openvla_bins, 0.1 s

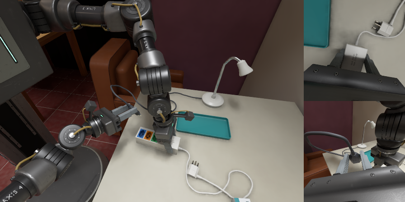R -78 28 585, 77 -39 51, 62 28 -73, 33. L 76 162 618, 26 76 59, -30 65 -70, 56. Camera 569, -2 -74 -67

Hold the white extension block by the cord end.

131 130 126 130 130 143 0 128 128 128 128 128 128 106
